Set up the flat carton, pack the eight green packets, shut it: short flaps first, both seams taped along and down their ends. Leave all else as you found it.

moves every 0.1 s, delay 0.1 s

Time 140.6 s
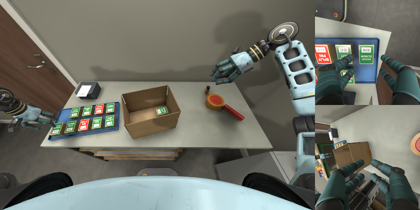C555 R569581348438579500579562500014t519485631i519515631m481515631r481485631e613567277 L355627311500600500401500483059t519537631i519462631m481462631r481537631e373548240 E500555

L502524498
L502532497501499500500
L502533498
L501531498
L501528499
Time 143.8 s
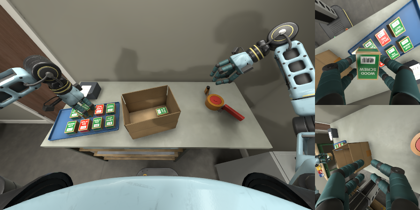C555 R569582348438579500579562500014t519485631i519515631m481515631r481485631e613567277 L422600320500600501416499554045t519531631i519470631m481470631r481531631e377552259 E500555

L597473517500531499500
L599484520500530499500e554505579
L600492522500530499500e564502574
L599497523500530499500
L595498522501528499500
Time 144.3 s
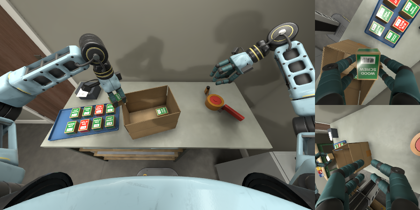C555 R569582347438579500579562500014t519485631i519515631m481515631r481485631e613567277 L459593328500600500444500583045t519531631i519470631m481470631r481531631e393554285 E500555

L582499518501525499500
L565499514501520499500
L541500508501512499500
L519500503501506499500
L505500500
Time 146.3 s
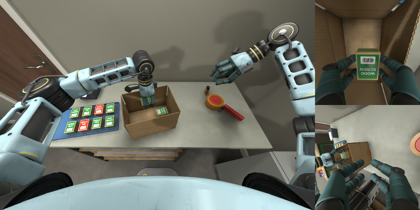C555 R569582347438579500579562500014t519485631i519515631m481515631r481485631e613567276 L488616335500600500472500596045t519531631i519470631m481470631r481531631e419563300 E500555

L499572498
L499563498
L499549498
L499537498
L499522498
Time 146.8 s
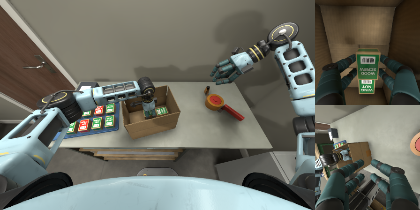C555 R569582347438579500579562500014t519485631i519515631m481515631r481485631e613567276 L488641334500600500472500596045t519531631i519470631m481470631r481531631e421573298 E500555

hold
hold
hold
hold
L499499499500501500500t500494499i500510498m500509498r500490498
Lt500498500i500503500m500503500r500497500
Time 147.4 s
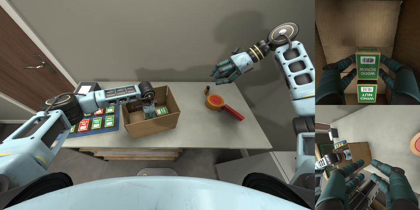C555 R569582347438579500579562500014t519485631i519515631m481515631r481485631e613567276 L488644334500600500472500596045t519531631i519470631m481470631r481531631e422575298 E500555

Lt500501500i500499500m500499500r500501500
Lt500503500i500497500m500497500r500503500
Lt500505500i500495500m500495500r500505500
hold
Lt500502500i500496500m500496500
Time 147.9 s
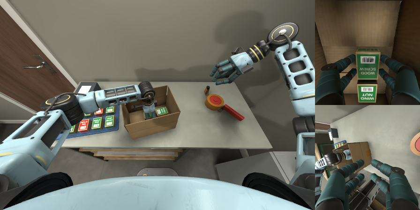C555 R569582347438579500579562500014t519485631i519515631m481515631r481485631e613567276 L488644334500600500473500596054t519536631i519466631m481466631r481535631e422574298 E500555

Lt500501500i500497500
L499496499m500498500
L499479499
L499458499
L499435499
L499419499
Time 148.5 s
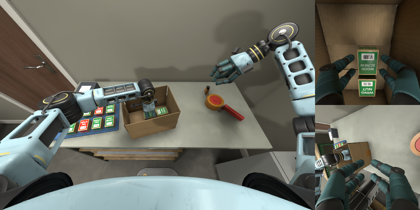C555 R568582347438579500579562500014t519485631i519515631m481515631r481485631e613567276 L488638334500600500472500596057t519537631i519463631m481463631r481537631e421572298 E500555

L499410499
L495410498
L477426493
L454448488499501500500
L426471482499502500500
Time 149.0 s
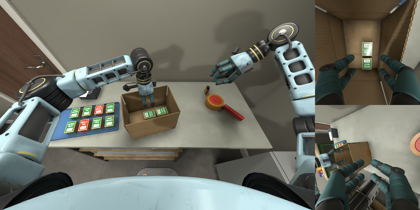C555 R568582347438578500578562500014t519485631i519515631m481515631r481485631e612567276 L484601333500600501473499596057t519537631i519463631m481463631r481537631e413557299 E500555

L407487479499503500500
L396496476499504501500
L394502475499504501500
L401518477499504501500
L409536481500504501500
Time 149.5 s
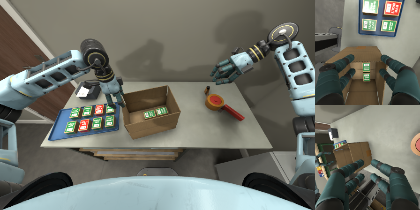C555 R569582347438579500579562500014t519485631i519515631m481515631r481485631e613567276 L450597326501600501476500597057t519537631i519463631m481463631r481537631e389555281 E500555

L418555485
L426565488500503502500
L438563490500503502500
L451553492500503501500
L469534494
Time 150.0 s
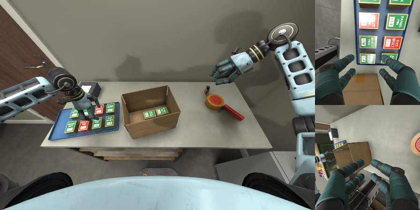C555 R569582348438579500579562500014t519485631i519515631m481515631r481485631e613567277 L417618321501600500481500598057t519537631i519463631m481463631r481537631e376555256 E500555

hold
L495505498
hold
hold
hold
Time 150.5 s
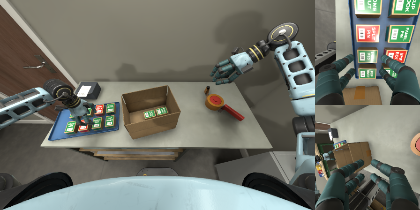C555 R569582348438579500579562500014t519485631i519515631m481515631r481485631e613567277 L409627320500600500483500598057t519537631i519463631m481463631r481537631e375555252 E500555

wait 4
L501504499t500512500i500488500m500488500r500512500
L502509499
L502513499
L502514500t500504500
L502514500
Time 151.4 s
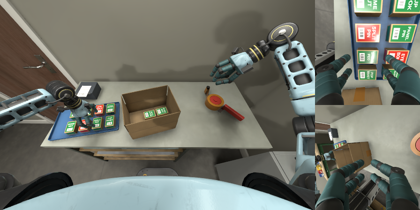C555 R569582348438579500579562500014t519485631i519515631m481515631r481485631e613567277 L409630320500600500483500598079t519548631i519453631m481453631r481547631e375556253 E500555

L502515500
L502518499500500501500
L501522499
L501526499
L500527499500500500500
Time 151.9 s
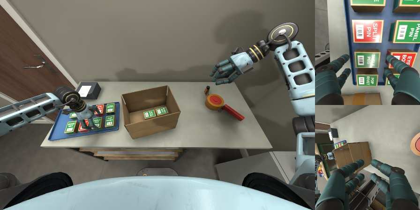C555 R569582348438579500579562500014t519485631i519515631m481515631r481485631e613567277 L410638320500600500483500598081t519549631i519452631m481452631r481548631e376559255 E500555

L500520499
hold
hold
hold
hold
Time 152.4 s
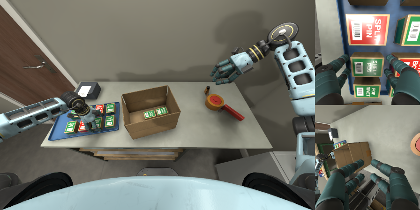C555 R569582347438579500579562500014t519485631i519515631m481515631r481485631e613567277 L410644320500600500483500598081t519549631i519452631m481452631r481548631e377561256 E500555

Lt500488500i500511500m500511500r500489500
Lt500496500i500505500m500505500r500495500
Lt500496500i500503500
Lt500495500i500504500m500504500r500495500
Lt500495500
Lt500495500m500505500
Lt500498500m500504500r500497500
Lt500495500i500509500m500509500r500492500
Lt500491499i500515499m500515499r500486499
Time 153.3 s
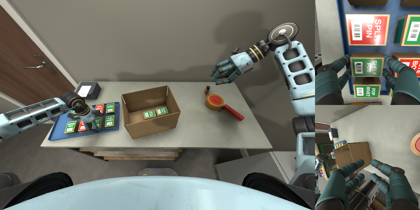C555 R569582347438579500579562500014t519485631i519515631m481515631r481485631e613567277 L410644320500600500483500598065t519540631i519459631m481459631r481540631e377560256 E500555

hold
L501489499
L502471499500501500500
L511450500500509500500
L526432502500521500500e499484505
L540421503500532500500e503487515
L549416504500540500500
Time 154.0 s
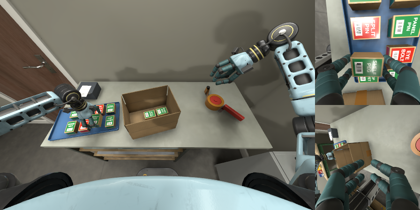C555 R569582347438579500579562500014t519485631i519515631m481515631r481485631e613567277 L413630320500600500492500600065t519540631i519459631m481459631r481540631e376557255 E500555

L555418504499544500500
L560422503499546500500
L569438498499547500500
L581461491500547500500
L591482486500546500500
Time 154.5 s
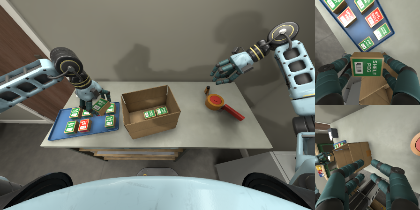C555 R569581347438579500579562500014t519485631i519515631m481515631r481485631e613567277 L439596322499600500557500582065t519540631i519459631m481459631r481540631e384553274 E500555

L596493483500545500500e555502561
L591498483499541499500e557501554
L578499484499536499500e556498544
L556500487500526499500e541494529
L532499492500515499500
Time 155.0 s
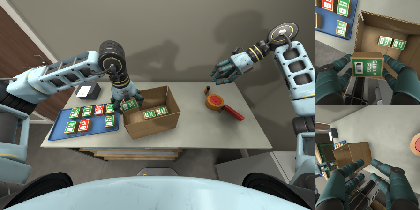C555 R568582347438579500579562500014t519485631i519515631m481515631r481485631e613567276 L473594317499600500592501540065t519540631i519459631m481459631r481540631e402554293 E500555

hold
hold
hold
hold
hold
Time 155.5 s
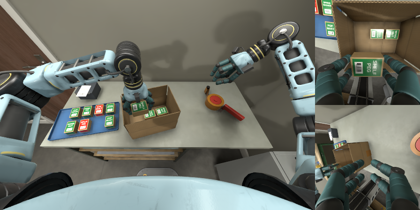C555 R569581347438579500579562500014t519485631i519515631m481515631r481485631e613567277 L481593315499600500596501528065t519540631i519459631m481459631r481540631e408552297 E500555

hold
L498499498
hold
hold
hold
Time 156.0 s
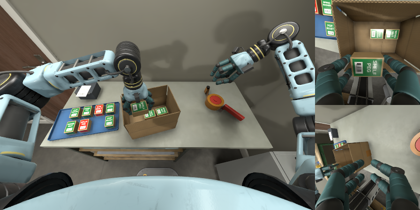C555 R569581347438579500579562500014t519485631i519515631m481515631r481485631e613567277 L481593315499600500596501528065t519540631i519459631m481459631r481540631e408552297 E500555

L499500499
hold
hold
L499515499
L499533500501500499500
L499553500
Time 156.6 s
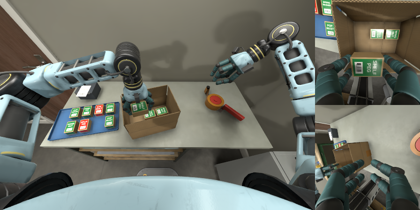C555 R569581347438579500579562500014t519485631i519515631m481515631r481485631e613567277 L481594315499600500596501528065t519540631i519459631m481459631r481540631e408553297 E500555

L498566500
L499574499
L499576498
L499571498
L499562498
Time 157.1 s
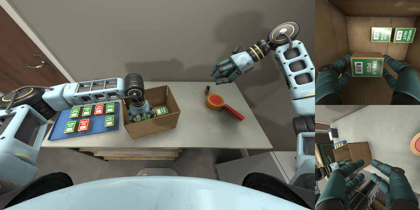C555 R569581347438579500579562500014t519485631i519515631m481515631r481485631e613567277 L481625315500600500596500528065t519540631i519459631m481459631r481540631e408567294 E500555

L499549498
L499537498
L499522498
hold
hold
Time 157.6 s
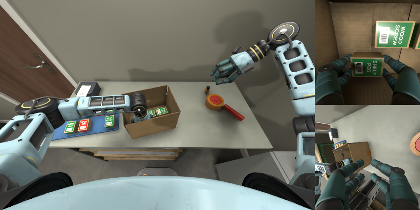C555 R569581347438579500579562500014t519485631i519515631m481515631r481485631e613567277 L481642315500600500596500528065t519540631i519459631m481459631r481540631e409573292 E500555

hold
Lt500494500i500510499m500510499r500490499
Lt500498500i500503500m500503500r500497500
L499500499t500501500i500499500m500499500r500501500
Lt500503500i500497500m500497500r500503500
Lt500505500i500495500m500495500r500505500
Lt500507500i500494500m500494500r500506500
Lt500505500i500496500m500496500
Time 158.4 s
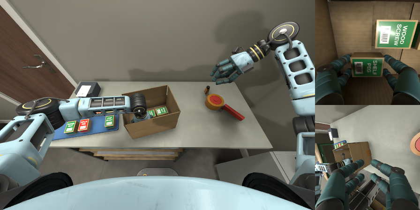C555 R569581347438579500579562500014t519485631i519515631m481515631r481485631e613567277 L481643315500600500596500528075t519545631i519454631m481454631r481545631e409573292 E500555

Lt500502500i500499500m500499500r500503500
L500497499r500501500
L500480499
L500460499
L499438499
L499423499
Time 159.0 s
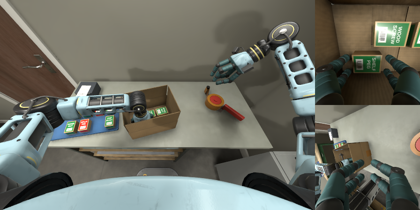C555 R569581347438579500579562500014t519485631i519515631m481515631r481485631e613567277 L481637315500600501596499528078t519547631i519453631m481453631r481547631e408571293 E500555

L499413499
L496412500499499500500
L481426506499493500500
L461446514499484500500
L437468524499474500500e462481474
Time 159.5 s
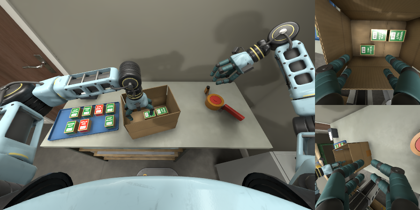C555 R568581347438578500578562500014t519485631i519515631m481515631r481485631e612567277 L478602317501600501595499532078t519547631i519453631m481453631r481547631e403556294 E500555

L418485532499466500500
L406494536500461500500
L402500537500459501500
L403510533500458501500
L405522528500458501500
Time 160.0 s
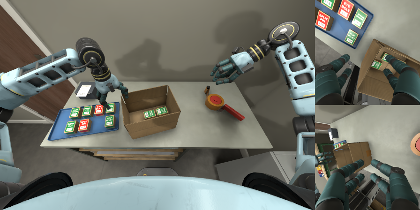C555 R569581347438579500579562500014t519485631i519515631m481515631r481485631e613567277 L444596331501600500567499574078t519547631i519453631m481453631r481547631e386553277 E500555

L408537521500458501500
L409548514500458501500
L411555510500459502500
L415555508501461502500
L427549506501466502500
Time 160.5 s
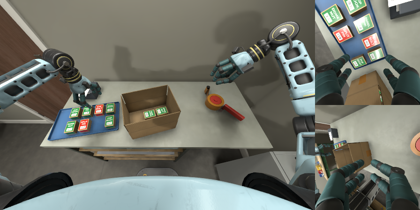C555 R569581347438579500579562500014t519485631i519515631m481515631r481485631e613567277 L406613339502600499513500599078t519547631i519453631m481453631r481547631e380556266 E500555

L442539505501473501500
L463525503501483501500
L481512501501491501500e501500502
hold
hold
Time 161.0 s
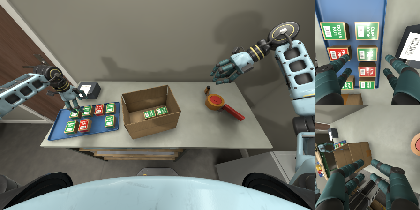C555 R569581347438579500579562500014t519485631i519515631m481515631r481485631e613567277 L387626341501600500483500599078t519547631i519453631m481453631r481547631e380558265 E500555

hold
L501500499500500501500
hold
hold
hold
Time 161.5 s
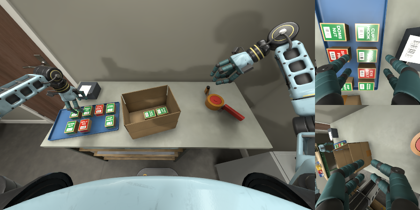C555 R569581347438579500579562500014t519485631i519515631m481515631r481485631e613567277 L387626341500600500482500598078t519547631i519453631m481453631r481547631e380557265 E500555

hold
hold
L501499499
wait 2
L501511499t500502500i500498500m500498500r500502500
L502524499
L502533498
L501534498
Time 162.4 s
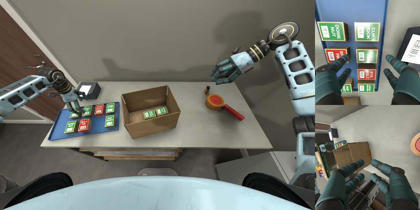C555 R569581347438579500579562500014t519485631i519515631m481515631r481485631e613567277 L387631341500600500483500598081t519549631i519452631m481452631r481548631e381559266 E500555

L500532498
L500528499
L500519499
hold
hold
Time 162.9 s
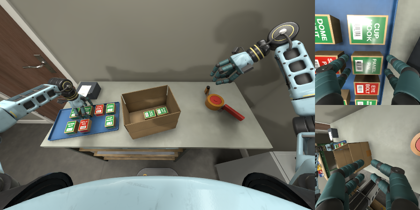C555 R569581347438579500579562500014t519485631i519515631m481515631r481485631e613567277 L388643341500600500482500598082t519549631i519451631m481452631r481549631e382563268 E500555

hold
hold
Lt500494500i500505500m500505500r500495500
Lt500488500i500511500m500511500r500489500
Li500511500m500511500r500489500
Lt500497500i500505500m500505500r500495500
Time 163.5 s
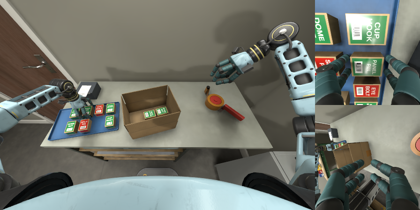C555 R569581347438579500579562500014t519485631i519515631m481515631r481485631e613567277 L388643341500600500482500598073t519544631i519455631m481455631r481545631e382563268 E500555

Lt500496500i500508500m500508500r500493500
Lt500492499i500513499m500513499r500488499
L501496499
L502481499t500492500
L507461498500503500500
L525444496500511500500
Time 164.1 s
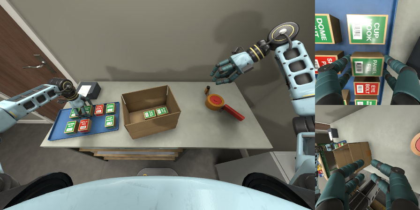C555 R569581347438579500579562500014t519485631i519515631m481515631r481485631e613567277 L388641341500600500483500598065t519540631i519459631m481459631r481540631e382562268 E500555

L546433493500520500500
L565428491500527500500
L575426490499531500500
L579427489499533500500
L581429489499534500500e515485530
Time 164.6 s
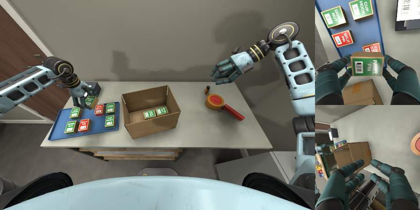C555 R569581347438579500579562500014t519485631i519515631m481515631r481485631e613567277 L413610338500600501519499598065t519540631i519459631m481459631r481540631e381555268 E500555

L585441486499534499500
L591456484499534499500
L598474481499535499500
L603487479500535500500
L606495478500535500500
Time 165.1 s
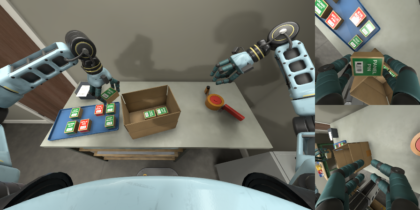C555 R569581347438579500579562500014t519485631i519515631m481515631r481485631e613567277 L451593332500600500564500577065t519540631i519459631m481459631r481540631e393552285 E500555

L607498477500534499500
L605499477500533499500
L601499478500532499500
L588499480500528499500
L571499483500523499500
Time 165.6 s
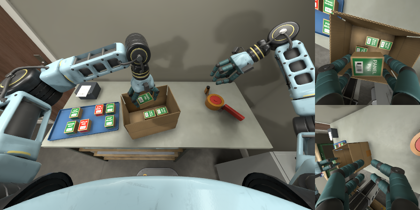C555 R568581347438579500579562500014t519485631i519515631m481515631r481485631e612567276 L493592324499600500592501540065t519540631i519459631m481459631r481540631e421552303 E500555

L545499488500515498500
hold
hold
hold
hold
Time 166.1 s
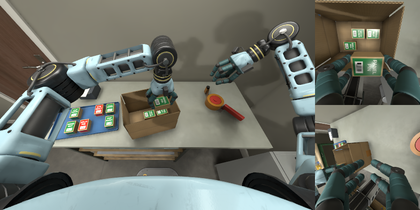C555 R568581347438579500579562500014t519485631i519515631m481515631r481485631e612567277 L505592322500600500596500528065t519540631i519459631m481459631r481540631e431551305 E500555

hold
L500516499
L499534500
L498555500501500501500
L498568499
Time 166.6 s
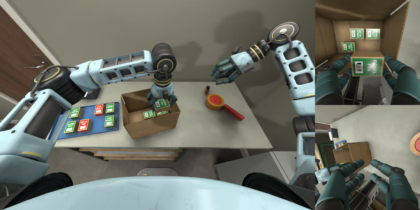C555 R568581347438579500579562500014t519485631i519515631m481515631r481485631e612567277 L505602322500600500596500528065t519540631i519459631m481459631r481540631e430556305 E500555

L499576499
L499577498
L499571498
L498562498
L498549498
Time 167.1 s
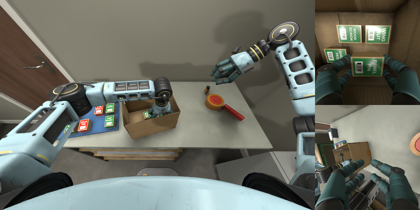C555 R568581347438579500579562500014t519485631i519515631m481515631r481485631e612567277 L505630322499600500596501528065t519540631i519459631m481459631r481540631e431567303 E500555

L498537498
L499522499
hold
hold
hold
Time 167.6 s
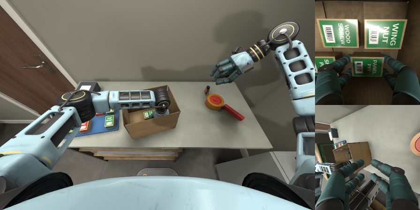C555 R568581347438579500579562500014t519485631i519515631m481515631r481485631e613567277 L505643322500600501596500528065t519540631i519459631m481459631r481540631e433573301 E500555

L499500499
hold
Lt500496500i500506500m500506500r500495500
Lt500499500i500499500m500501500r500501500
Lt500502500i500498500m500498500r500502500
Lt500504500i500496500m500496500r500504500
Lt500507500i500495500m500494500r500506500
L499500499i500495500
Lt500503500i500498500m500497500r500503500
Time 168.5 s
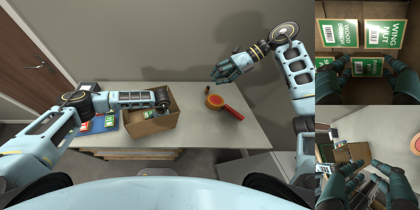C555 R568581347438579500579562500014t519485631i519515631m481515631r481485631e612567277 L505643322500600501596500528077t519546631i519454631m481453631r481546631e432573301 E500555

hold
L499489499
L499470499
L499446499
L499427499
L499415499
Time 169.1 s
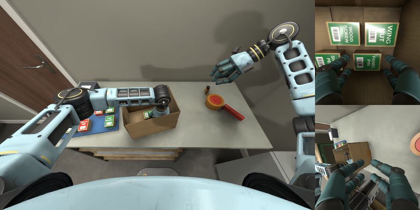C555 R568581347438579500579562500014t519485631i519515631m481515631r481485631e612567277 L505631322500600501596500528078t519547631i519453631m481453631r481547631e431567302 E500555

L500410498
L491418499499495500500
L476437502499486500500
L457460505499475500500
L441479508499465500500
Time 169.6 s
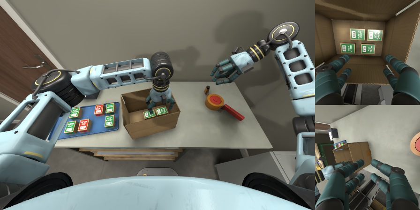C555 R568581347438578500578562500014t519485631i519515631m481515631r481485631e612567277 L501599323500600501593499536078t519547631i519453631m481453631r481547631e424554304 E500555

L430491510499459500500
L426497510499455500500
L425499510500454501500
L425500509500454501500
L425500510499454501500
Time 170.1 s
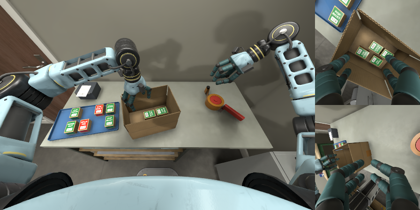C555 R569581347438579500579562500014t519485631i519515631m481515631r481485631e613567277 L476596326501600501562499579078t519547631i519453631m481453631r481547631e406554296 E500555

L424500510499454500500
L424500510500454500500e462494462
L424500510500454501500
L426505509500454501500
L428513507500454501500
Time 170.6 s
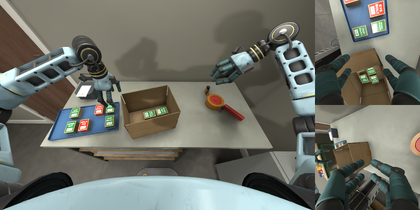C555 R569582347438579500579562500014t519485631i519515631m481515631r481485631e613567277 L444596331501600500500500600078t519547631i519453631m481453631r481547631e388553280 E500555

L430521505500454501500
L431527504500454501500
L431530504500455501500
L432531504500455501500
L432531504500455500500
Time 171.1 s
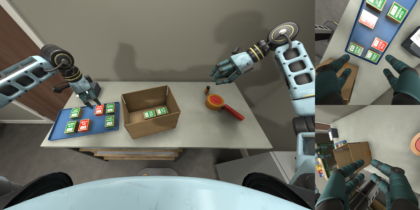C555 R569582347438579500579562500014t519485631i519515631m481515631r481485631e613567277 L412606335500600500432500574078t519547631i519453631m481453631r481547631e379554264 E500555

L432531503500454501500
L432531503501454501500
L433531503501455501500
L436530503501457501500
L441527503500461501500
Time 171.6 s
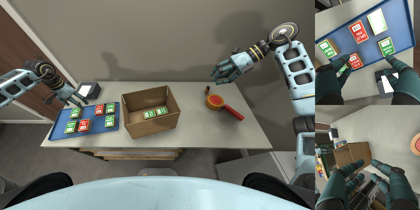C555 R569582347438579500579562500014t519485631i519515631m481515631r481485631e613567277 L386618336501600500402501522078t519547631i519453631m481453631r481547631e377555260 E500555

L455521502500470501500
L474512501501482501500
hold
hold
hold
